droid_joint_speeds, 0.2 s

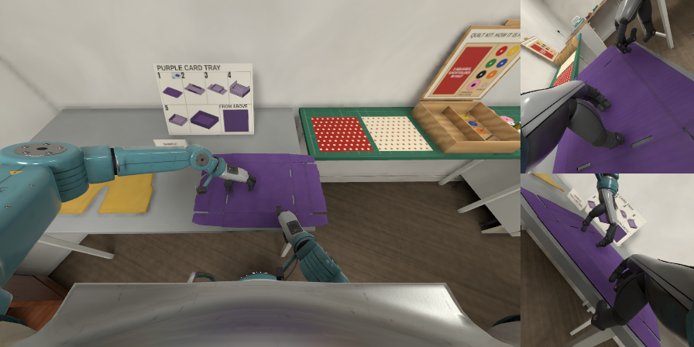R joints -18 16 -36 121 -28 -45 33, 322 -75 5, 28 8 -96, 92 26 29, 27, tips 16 18 107, 16 76 108, 6 44 74. L joints 74 31 -106 83 101 -30 -42, 457 77 18, 0 0 -100, -17 99 0, 58, tips 14 -11 125, 21 -83 126, 4 -85 125. Torso joints 355. Base. Head 0 55. Camera 124 0 601, 57 0 -82, 0 -100 0

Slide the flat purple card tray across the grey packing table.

[0.16, -0.21, 0.03, 0.05, 0.18, -0.59, -0.12, 0.72, 0.000, 0.000, 0.000, 0.000, 0.000, 0.000, 0.000, 0.000, 0.000, 0.00, 0.00, 0.00, -0.01, 0.00, 0.00, 0.00, 0.37, 0.000, 0.005, 0.000, 0.000, 0.000, 0.000, -0.001, -0.008, -0.001, 0.000, 0.000, 0.000, 0.00, 0.00, 0.00]
